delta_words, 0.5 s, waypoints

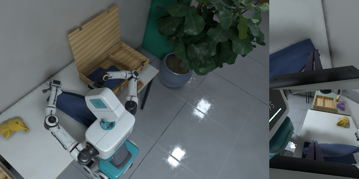R -158 1482 864, -39 75 -53, -80 0 60, 3. L -472 1578 1020, -30 89 35, -65 -46 61, 4. Base. Camera 2528, 11 82 57, 99 -13 0

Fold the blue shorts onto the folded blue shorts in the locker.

R left 33 up 54 near 51 tipnear 6 tipleft 4 close 3 L left 20 up 29 near 29 tipnear 7 cw 3 tipleft 1 close 2 B500500500
